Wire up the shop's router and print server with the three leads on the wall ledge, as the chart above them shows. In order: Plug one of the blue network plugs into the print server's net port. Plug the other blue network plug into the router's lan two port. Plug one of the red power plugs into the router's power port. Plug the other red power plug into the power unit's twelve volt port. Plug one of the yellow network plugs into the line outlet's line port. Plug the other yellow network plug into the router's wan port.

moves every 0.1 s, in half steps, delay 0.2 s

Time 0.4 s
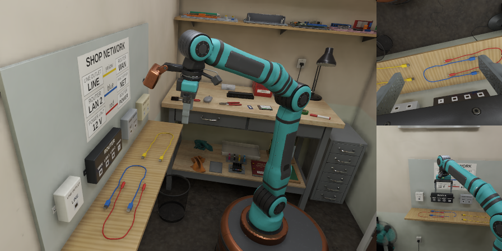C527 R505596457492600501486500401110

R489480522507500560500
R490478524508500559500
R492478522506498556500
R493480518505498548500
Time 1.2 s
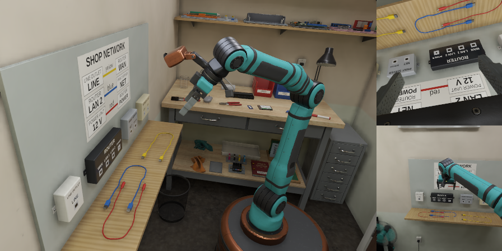C527 R502591463441580508487500401110

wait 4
R504496501
R505494503
hold
hold
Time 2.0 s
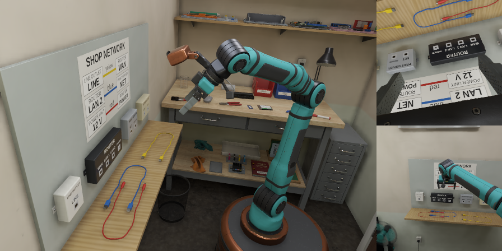C527 R502590463439579508487500401110

hold
hold
E501509
E505532
E509565
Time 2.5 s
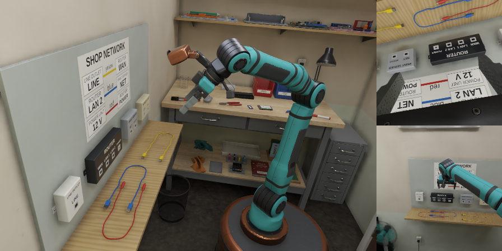C527 R502590464439579508487500401110

E514598
E518623
E520635
E519633
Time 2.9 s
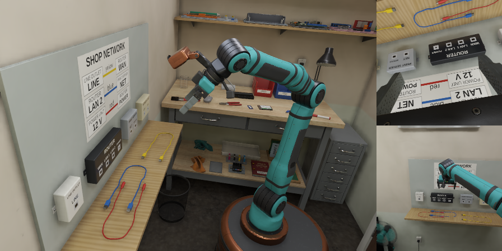C527 R502590464439579508487500401110

E516615
E512585
E507549
hold
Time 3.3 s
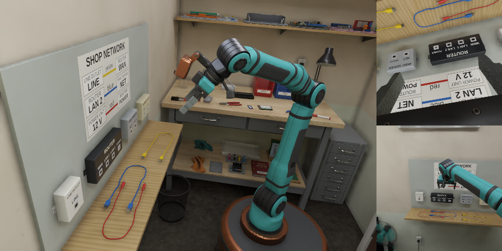C527 R502590464439579508487500401110

hold
hold
hold
hold
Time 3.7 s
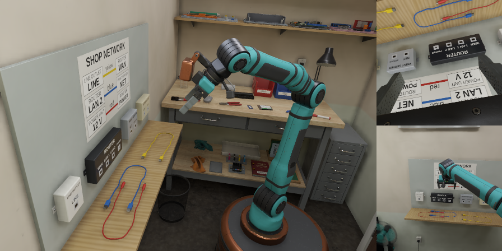C527 R502590464439579508487500401110

hold
R487522494500492502477
R470548488503480506460
R449578478505464507463
R435598472505452512465
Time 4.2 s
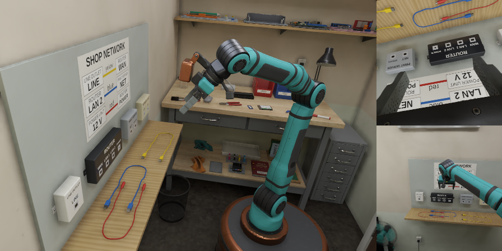C527 R500593463438578506491500400074

R427612467505442514500
R423620465505434516491
R422622464504432517500
R424622465502430519497
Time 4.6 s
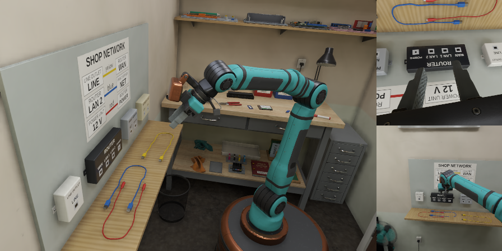C527 R488611457434574489522504402030

R427616465498434518500
R431610467496438518500
R434606470496442516500
R436606470497444515500
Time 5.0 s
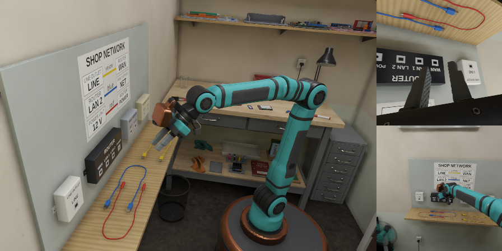C527 R475632451437568464557509418027

R434610470496446515500
R430616469493446513500
R427616469492448512500
R426610469493456510500
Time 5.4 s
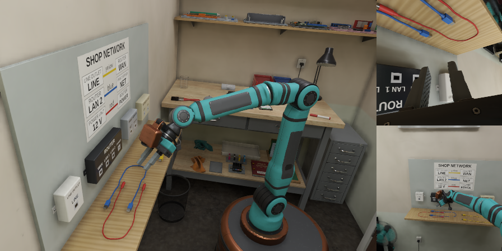C527 R464650445447563443579513440027

R430596474495466508500
R440574479497478506500
R454552485
R474526492499494503500
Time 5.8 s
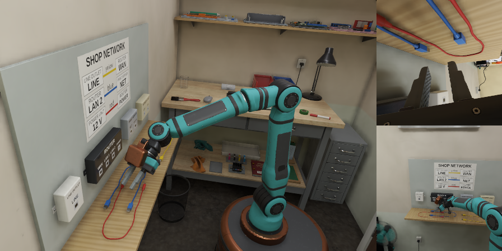C527 R452668441458559431589515458027

hold
R498498501
R501498502
hold
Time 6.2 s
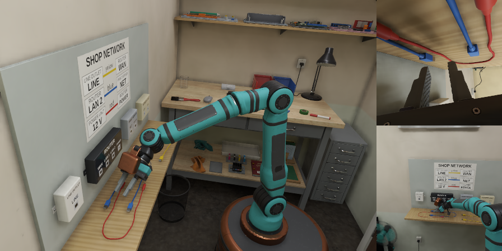C527 R448672439459558430590516460027

hold
R500496500499510498500
R496496495498522496500
R490494493498538496500
R488492490497550495500
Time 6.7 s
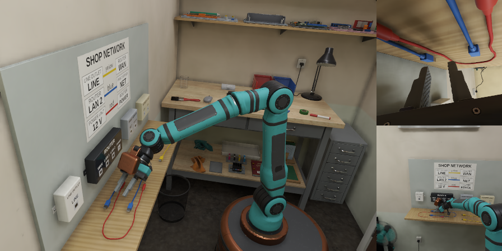C527 R448672439456558432589515456027

R489492493497554495500
R491492494497552495500
R492492496498548497500
R492492497497542497500
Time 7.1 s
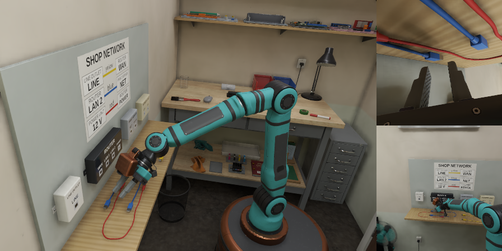C527 R445671438441560446573511432027

R494492497497538500500
R494492498496534499500
R497492498496530499500
R497492498497530498500
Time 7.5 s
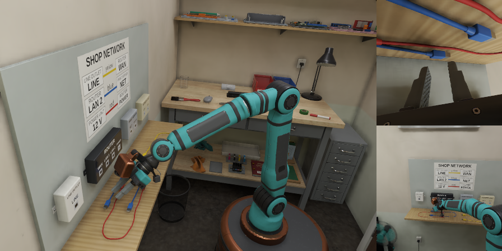C527 R444671437431560460555509417027

R497494498497530498500
R497494498497532498500
R496494500496534498500
R496492498496536498500
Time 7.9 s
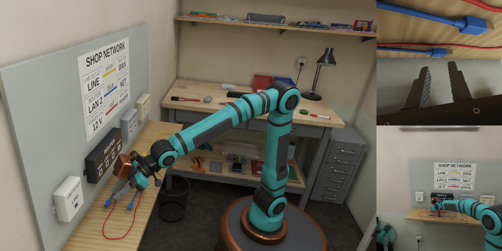C527 R443670436426560471541506409027

R496492499496542500500
R494490498496552501500
R494490498494560500500
R494488497492568501500
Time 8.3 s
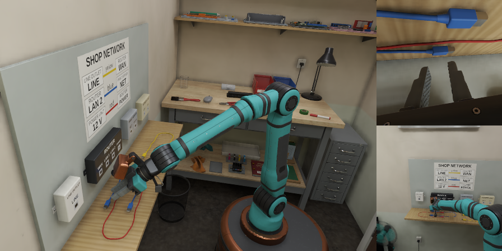C527 R442670436421561488518504402027

R494488495492572501500
R496488494492572502500
R499490494492572501500
R501490496492572502500
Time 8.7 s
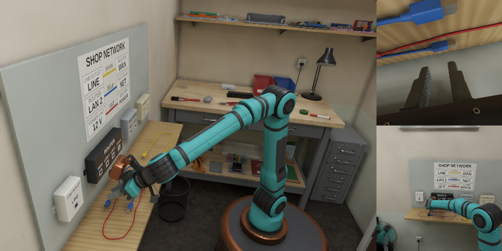C527 R441668435422561516479499402027

R502492493492572502500
R501492493493574503500
R504490491493574504500
R503490490494574505500
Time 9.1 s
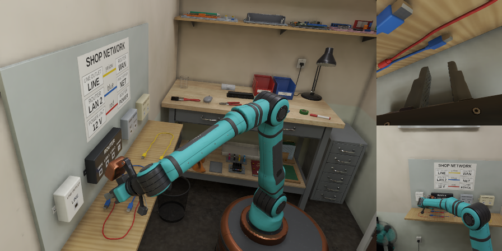C527 R441667433434561543441494419027

R505490487496572504500
R505492486496572504500
R505494484496570505500
R505496484497566505500
